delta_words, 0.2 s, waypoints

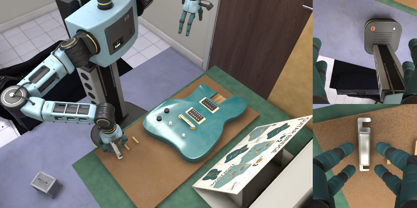R -201 956 515, 1 100 0, 86 -1 51, 27, tips 19 -22 131, 19 22 131, -19 22 131, -19 -22 131. L 139 715 1004, 0 100 0, -53 0 -85, 112, tips 19 66 131, 19 -66 131, -19 -66 131, -19 66 131. Base. Camera 1016, -2 80 61, 100 3 0

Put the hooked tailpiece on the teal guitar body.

R left 2 down 2 near 1 tipaway 0 open 1t500499500i500500500m500501500r500500500 L right 0 tipaway 0 B500500500
